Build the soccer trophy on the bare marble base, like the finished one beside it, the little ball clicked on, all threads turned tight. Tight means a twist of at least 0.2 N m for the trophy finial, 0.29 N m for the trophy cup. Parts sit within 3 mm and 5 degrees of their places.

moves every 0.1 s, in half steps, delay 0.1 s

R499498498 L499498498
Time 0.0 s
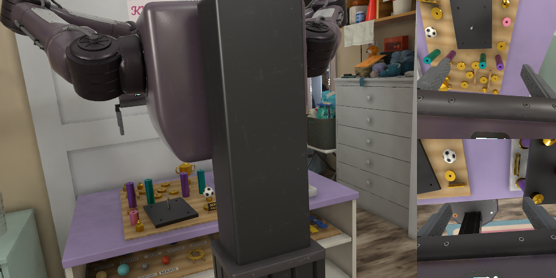C512 R520551516500600500596500530110e590466501 L442541507500600500404500471110e399456449

R499494498 L499494498
R499480498e497482503 L501480498e503484503
R501464498e497466503 L501464496e503466503
R501452496e498458501 L499452496e502458501
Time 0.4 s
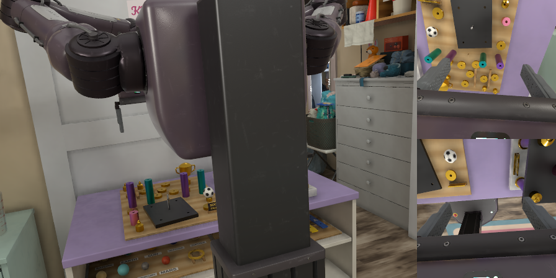C512 R520546517500600500596500530110e590462501 L442537507500600500404500471110e399452449

R501452496e498460501 L499452496e502460501
R499456498e496460501 L501456498e503462503
R499462498e495462504 L499462498e502464506
R499462498e497462503 L499462498e502462506
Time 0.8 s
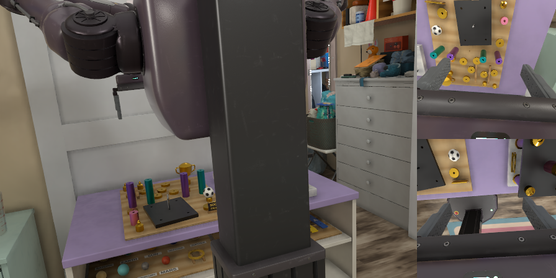C512 R520537516500600500596500530110e590453501 L442527507500600500404500471110e399443448

R499466498e497464503 L499468498e502464506
R501482498e495474505 L501482498e502474506
hold
hold
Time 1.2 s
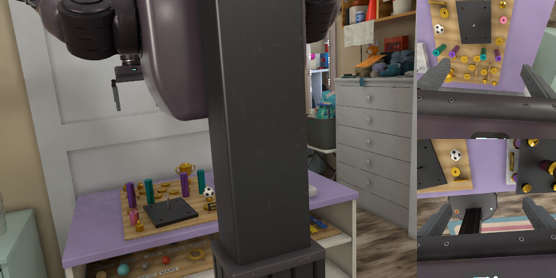C512 R520532516500600500596500530110e590447501 L442523507500600500404500470110e399437449

L499498498
hold
R499496496
B501497497
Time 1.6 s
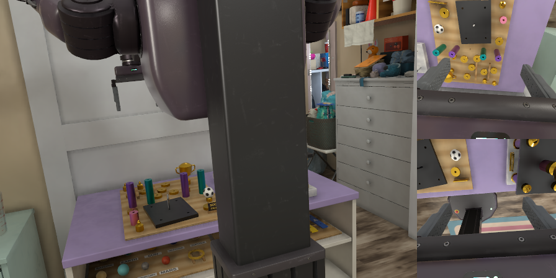C512 R520532517500600500596500530110e590448501 L442523507500600500404500471110e399437449

B503489489
B506478478
B509467467
B512458459
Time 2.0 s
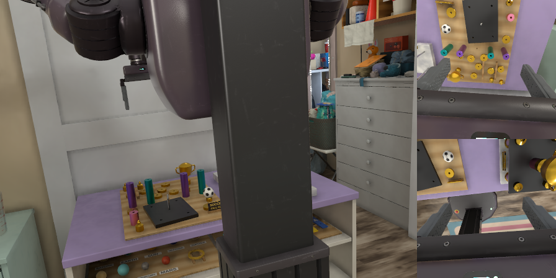C512 R533532520501600500597499524110e604448501 L455523515501600500403501476110e410437461

B514451452
B514446447
B514443445
B514444445
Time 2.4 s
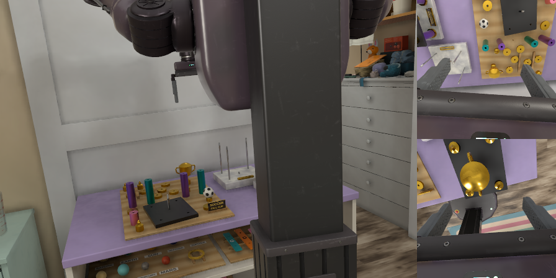C512 R573532527500600500600500508110e639448496 L496523536500600499400500492110e440437488

B513447447
B512451451
B511457458
B510465465
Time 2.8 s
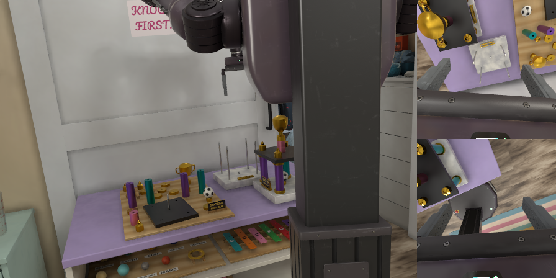C512 R612532527500600500600500492110e671447487 L536522547499600500400499508110e473437508

B507475475
B504486486
hold
hold
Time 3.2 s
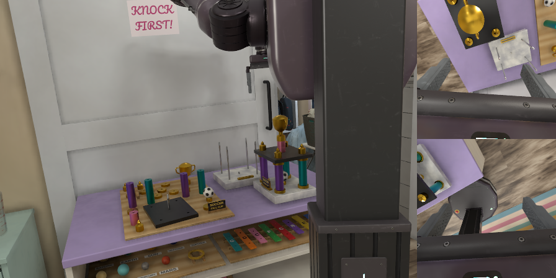C512 R624532525500600500599500487110e681447483 L550523549499600500401499513110e484437514

hold
hold
hold
hold
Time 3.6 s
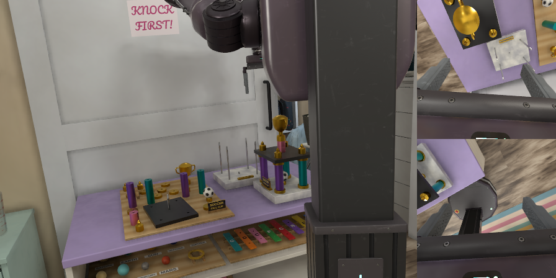C512 R622532526500600500599500488110e680448483 L548523549500600500401500513110e485437514

hold
hold
hold
hold
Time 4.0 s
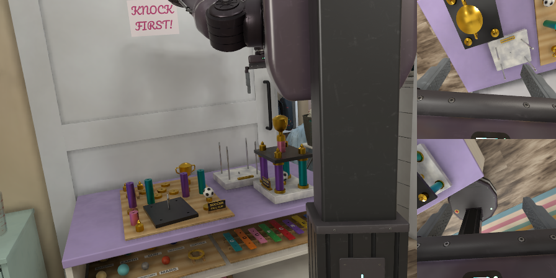C512 R623532525500600500599500487110e681448483 L549523549500600500401500513110e485437514

L481516483500506500460e488500493
L464536466500512500460e468506488
L448548456500520500460
L441556450500526500500
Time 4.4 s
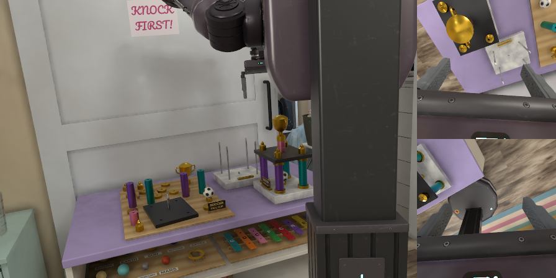C512 R623532526500600500599500487110e681447483 L542529543500600500402500522110e478438511

L438560447500528500500
L438558447500530500460
L438558447500532500460
L440558448500532500460e450530468
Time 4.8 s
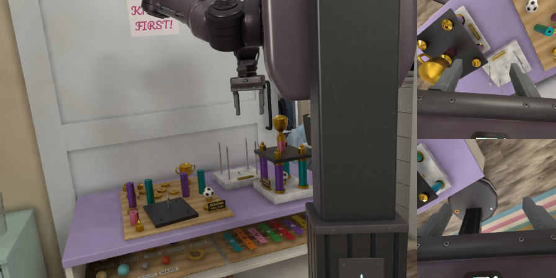C512 R623532526500600500599500487110e681447483 L528543532500600500410500544059e464446505

L442558448500534500460e449538466
L443554449500534500470e444558463
L443554449500534500500e442574456
L443556449501534502500e446574448
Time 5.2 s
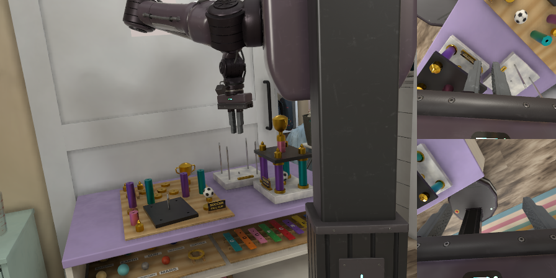C512 R623532526500600500599500487110e681447483 L515556521501600500425501566015e451459496

L443556449501534502500e451572437
L443556451500534500500e454566423
L443560451500534500500e461552417
L445566451500534500500e473536418
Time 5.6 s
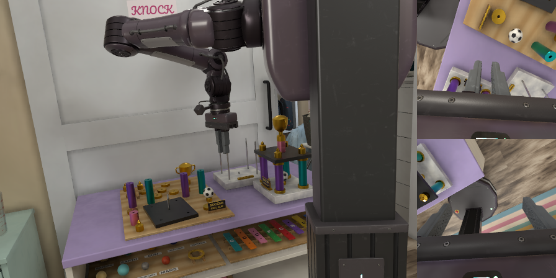C512 R623532526500600500599500487110e681448483 L502569510500600500444501583015e441473478

L450572456500532500500
L456578462502530501500
L467582472502526501500
L478580481500522500500
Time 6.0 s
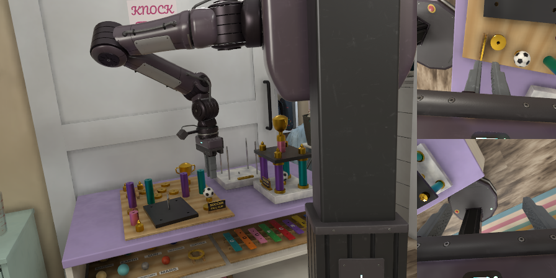C512 R622532525500600500599500487110e680448483 L492587502500600500464500593015e439477468

L491566490500514500500e510510528
L499548496500508500500e507516527
L501526496
L501506498502500499500
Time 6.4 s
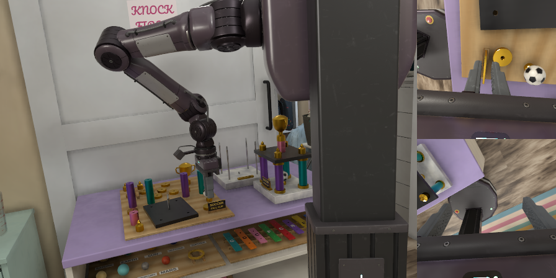C512 R623532526500600500599500487110e680448483 L491599500500600499472501596015e440480474

hold
hold
hold
hold
L504498499
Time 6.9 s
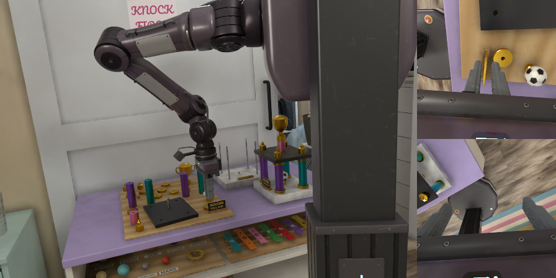C512 R623532526500600500599500487110e680448483 L491599500500600500471500596015e440480473

hold
hold
hold
L503510497
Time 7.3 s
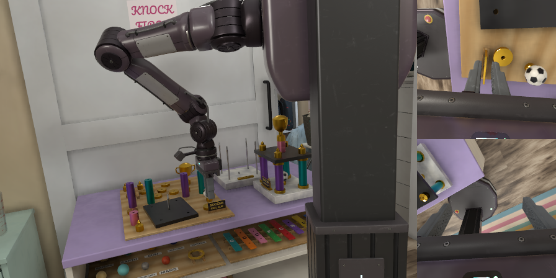C512 R623532526500600500599500487110e680448483 L491598500500600500471500596015e440480473

L505522496500502500500
L503528497
L501528498
L501522498
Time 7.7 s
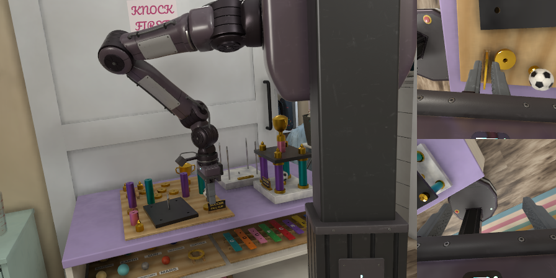C512 R623532526500600500599500487110e680448483 L492604500500600500472500596015e442482478

L501514498
hold
hold
L501498498501500502486
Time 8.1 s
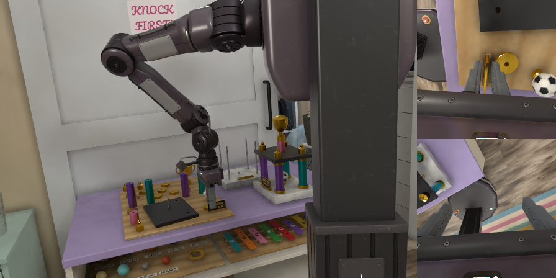C512 R623532526500600500599500487110e680448483 L492606500500600500472500596015e442483479

hold
L501498498500500500500
hold
hold
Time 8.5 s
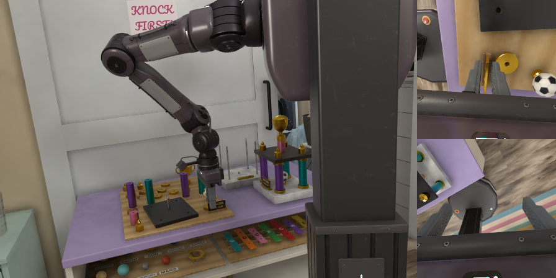C512 R623532526500600500599500487110e680448483 L492606500500600500472500596004e442483479

hold
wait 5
L499500496
hold
hold
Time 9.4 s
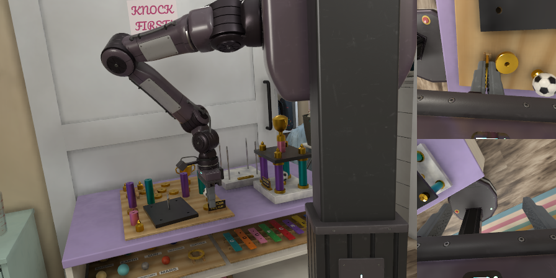C512 R623532526500600500599500487110e680448483 L492606500500600500472500596003e442483479

L502470499
L507442509498500501500
L521442538496500501500
L535454567
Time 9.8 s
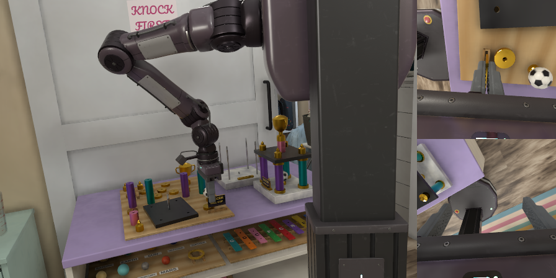C512 R622532525500600500599500487110e680448483 L493598502500600499472501596003e441481478

L546466585495498504500
L548476591493498504500
L548478591492498502500
L547478587494498502500
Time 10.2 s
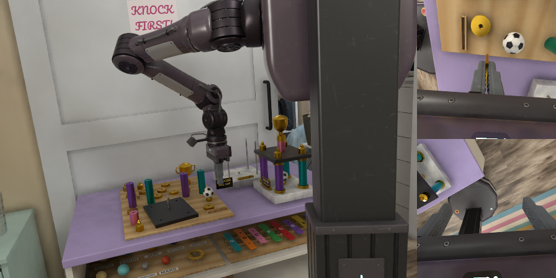C512 R623532526500600500599500487110e680448483 L502592521498600495471505596003e450483496

L546478585495500504500
L546478585495500504500
L547480587496500501500
L547486587496500501500
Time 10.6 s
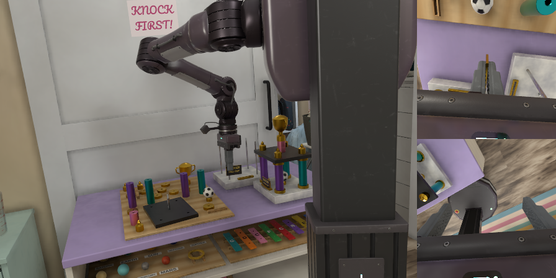C512 R623532525500600500599500488110e681448483 L513587541496599490470509595003e464484511

L540508578497498503500
L534530563497498503500e581516546
L520544536498500501500
L505544511
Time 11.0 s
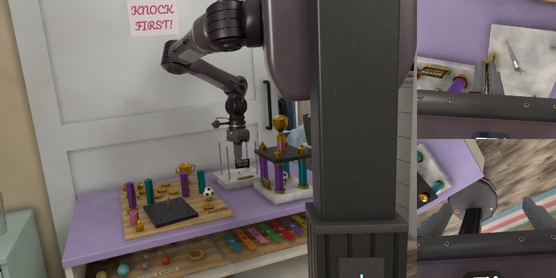C512 R623532526500600500599500487110e681447483 L521591557495599486469512594003e480487521

L498528499
hold
L498498499500500500500
hold
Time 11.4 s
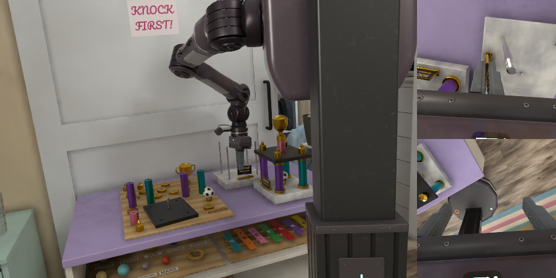C512 R623532525500600500599500487110e681447483 L521596558495599486470512595003e481489521

hold
L501504498
L501508498
L501508498
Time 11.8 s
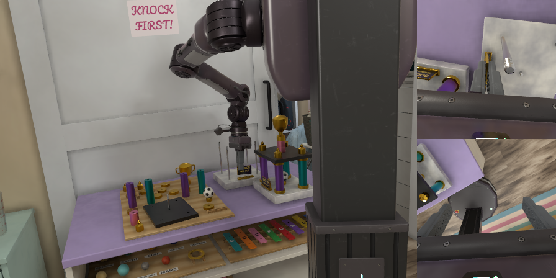C512 R623532526500600500599500487110e681447483 L522597558495599486470512594003e482490521

L501506498
L500502500
L500500500
L501500502
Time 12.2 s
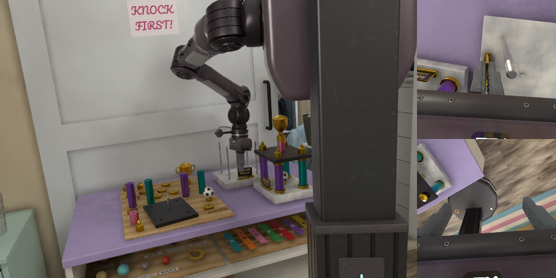C512 R623532526500600500599500487110e681447483 L522598558495599486470512595003e483491521

L501500502
L501498502
L503500503
L502502501506498498500
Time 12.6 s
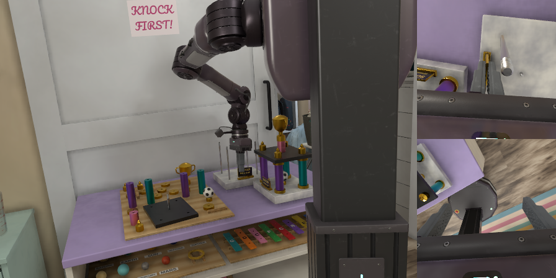C512 R623532525500600500599500487110e681447483 L522598559495599485470513595003e484491522

L502504499512498497500
L499506498515500496500
L499508496515500496500
L498506494513500494500
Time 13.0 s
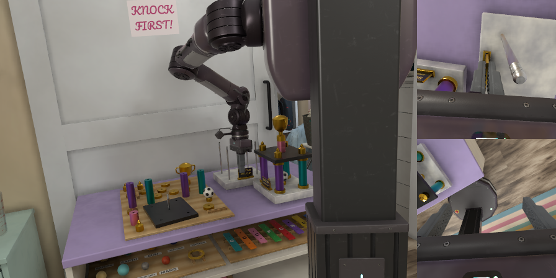C512 R623532525500600500599500487110e681447483 L522600558497600493470505595003e478491519

L498504494511500495500
L499502496508500498500
L499500496
hold
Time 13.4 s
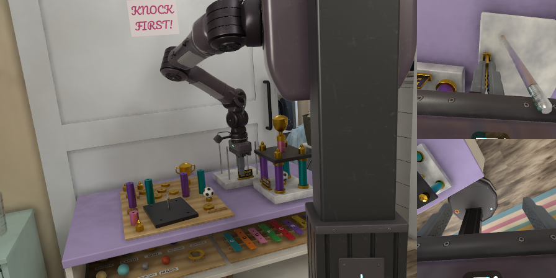C512 R623532526500600500599500487110e681447483 L522601558500600500470500596003e474491517

hold
L499498498500500500511
hold
hold
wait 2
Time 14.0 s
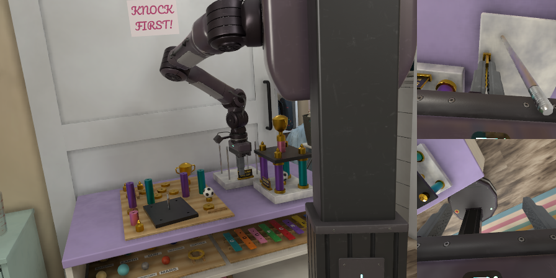C512 R623532526500600500599500487110e681447483 L522601558500600500470500596014e474491517

hold
L501494498500500500534
L501468498
L499438498
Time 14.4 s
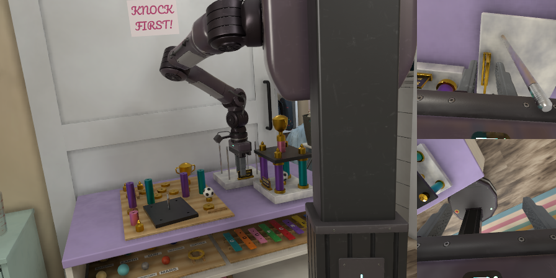C512 R623532526500600500599500487110e681447483 L522598558500600500470500596042e473490517

L499414498e483458498
L499402496e485452500
L496396495
L490402488498502501500
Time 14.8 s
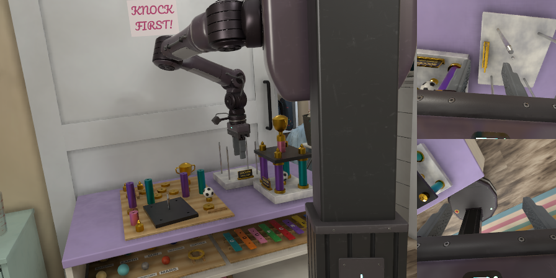C512 R623532525500600500599500487110e681448482 L522577558500600501470499595048e468480515

Re497500505 L468430465498506501500e463462473
L444464441500508500500e444468453
L432496427500510500500e438486440
L429518424498510501500e442500433
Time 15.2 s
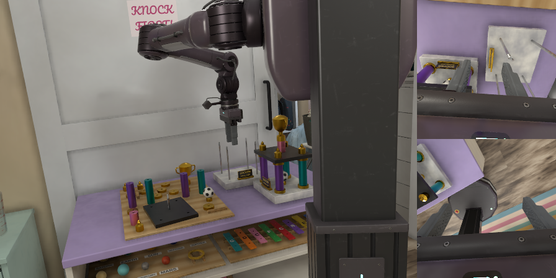C512 R623532526500600500599500487110e681448483 L511568547500600501476499597048e456474504

L430528426498510501500
L433532429500512500500
L436542433500510500500
L441554437500508500500
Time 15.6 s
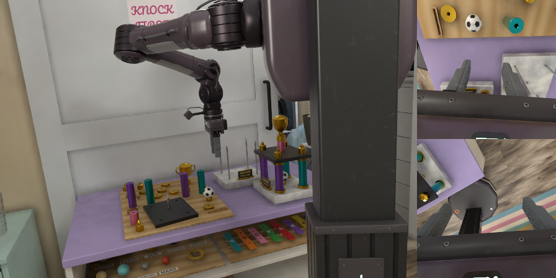C512 R623532526500600500599500487110e681448483 L496576531500600500484500599048e445476487

L459570455500508500500
L478580473500506500500
L490570488
L499552496
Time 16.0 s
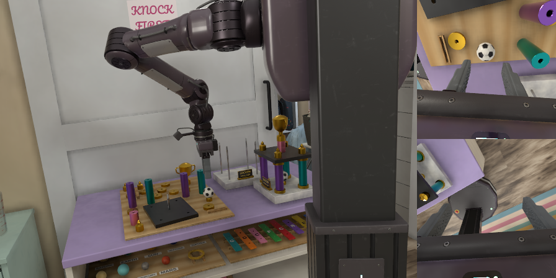C512 R622532526500600500599500487110e681448483 L489592524500600500488500599048e444480484

L502528499
hold
hold
hold
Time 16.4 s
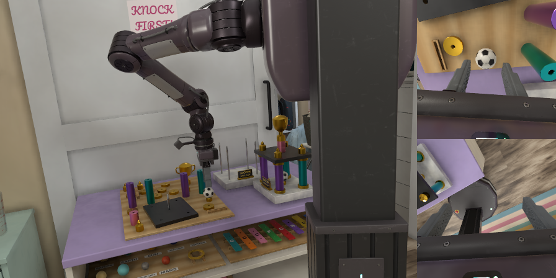C512 R623532526500600500599500488110e681448483 L489596525500600500488500599048e444481485

hold
hold
hold
L502498499
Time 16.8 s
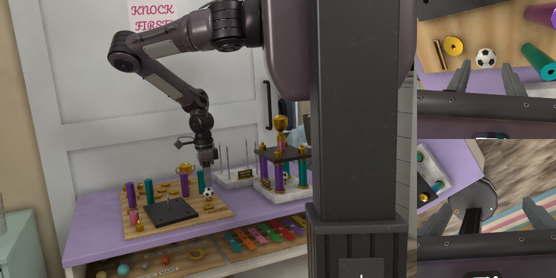C512 R623532526500600500599500487110e681448483 L489596525500600500488500599048e444481485

hold
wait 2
L501514498
L501530498
L501538496
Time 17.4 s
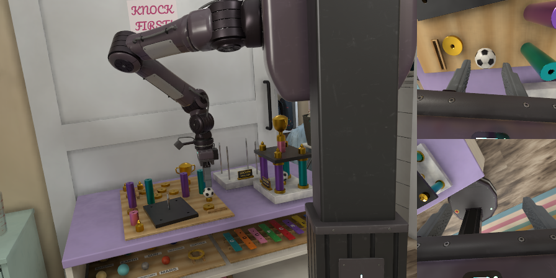C512 R623532525500600500599500487110e681448483 L490598525500600500488500599048e445482487

L501536498500502500500
L501528498
L501516498
L501506496
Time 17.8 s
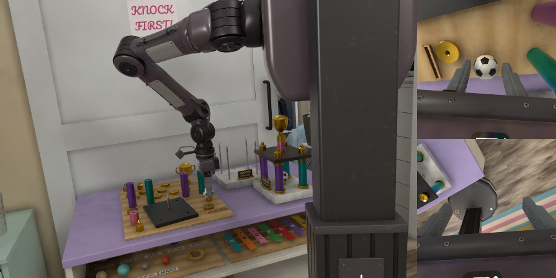C512 R623532526500600500599500487110e681448483 L490605525500600500489500599048e447485490

L501500498
hold
L501498498500500500472
hold
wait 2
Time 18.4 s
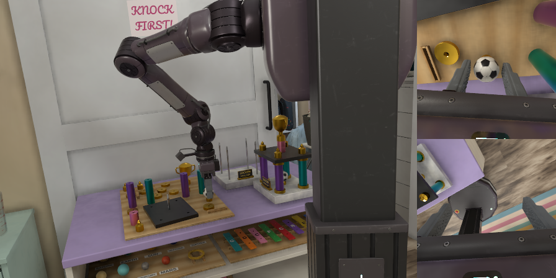C512 R623532526500600500599500487110e681448483 L490606524500600500489500599048e447485490

hold
hold
hold
hold
hold
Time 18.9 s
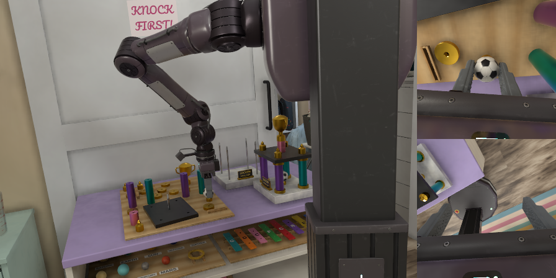C512 R623532526500600500599500487110e681448483 L490606524500600500489500599036e447485490

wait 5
L499470498
L499436498
L502414506
L502406514
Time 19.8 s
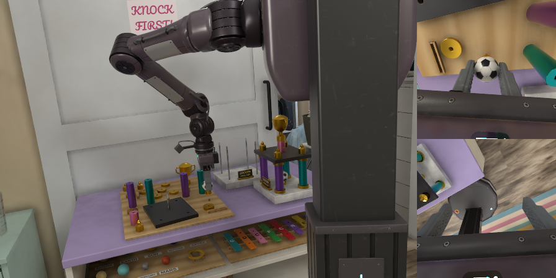C512 R622532526500600500599500487110e681448483 L490594525500600500489500599036e444481485

L505408534
L508414552e508478523
L512424567
L519434578
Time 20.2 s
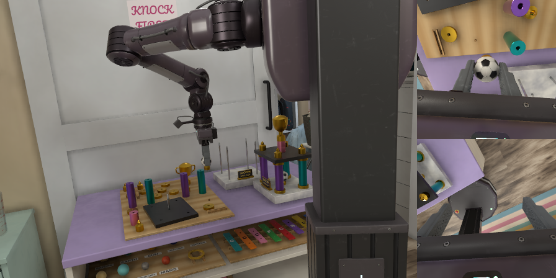C512 R623532526500600500599500487110e681448483 L491575536500600500489500599036e445476487

L528446579
L535452582501498502500
L545462581e552484575
L557468580e563470578
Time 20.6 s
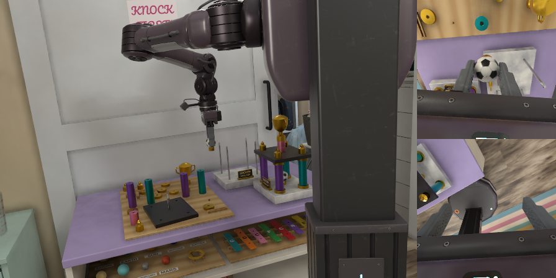C512 R622532526500600500599500488110e681448483 L498565555500600499488501599036e454473501

L566478573e575464577
L571492568e582476571
L572516559
L571540547
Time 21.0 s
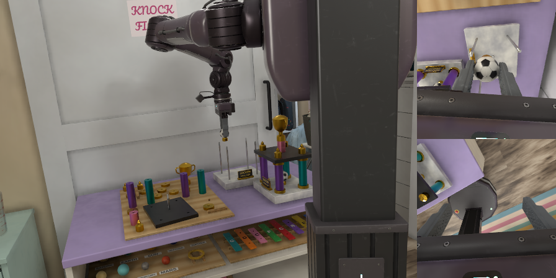C512 R623532526500600500599500487110e681448483 L514564571499600499488501599036e471469517

L549570528
L527590513
L509596502
L499592496
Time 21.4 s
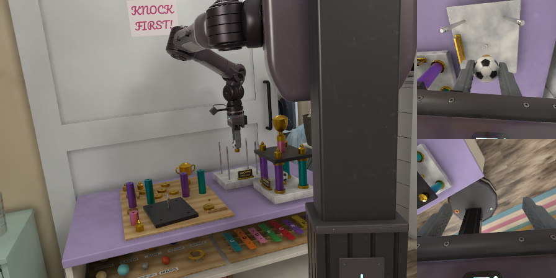C512 R623532526500600500599500487110e681448482 L522582575499600499488501599036e482478523

L497574497
L499552496
L499526496
hold
